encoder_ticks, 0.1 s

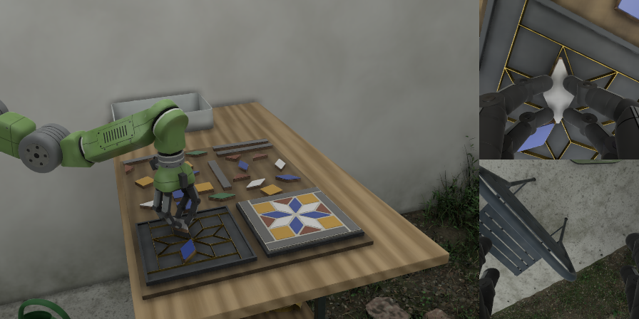R joints 11 -29 90 56 109 160 8, 446 -268 137, 0 0 -100, 0 100 0, 126, tips 18 -74 147, 18 74 147, -18 74 147, -18 -74 147. L joints 12 13 41 55 125 141 -6, 567 302 63, 0 0 -100, 48 88 0, 9, tips 19 11 145, 18 -14 146, -18 -13 146, -18 12 146. Torso joints 743. Base. Camera 1052 -509 630, -33 85 -41, 94 35 -5
2173,1714,3074,2688,3291,3871,2142,126,18,-74,147,18,74,147,-18,74,147,-18,-74,147,2185,2196,2518,2678,3473,3652,1985,9,19,11,145,18,-14,146,-18,-13,146,-18,12,146,743,0,0,2048

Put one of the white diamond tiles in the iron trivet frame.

2173,1715,3074,2688,3291,3871,2142,126,18,-74,147,18,74,147,-18,74,147,-18,-74,147,2189,2202,2501,2680,3484,3636,2002,0,18,-2,140,18,7,136,-18,7,136,-18,-9,136,743,0,0,2048
